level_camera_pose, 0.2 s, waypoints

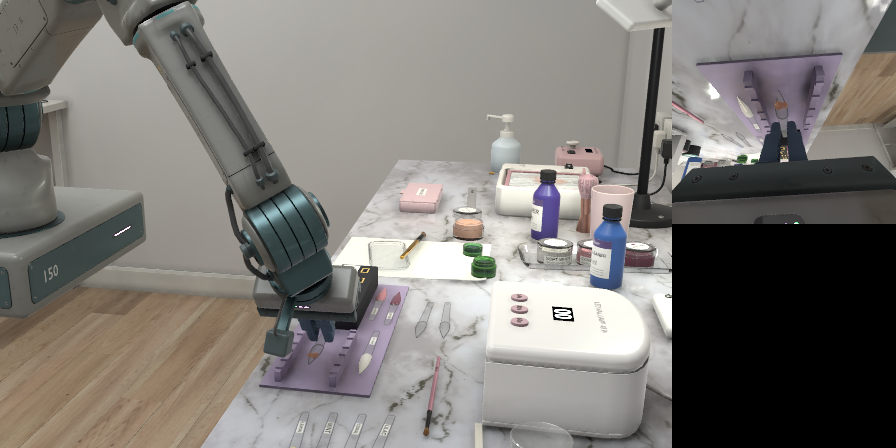R -21 396 891, 14 77 63, -98 1 20, 8. Base. Camera 440, 0 28 96, 100 1 0
R495599473514577563402501520008 B500500500

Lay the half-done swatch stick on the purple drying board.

R495601477514577563402500521000
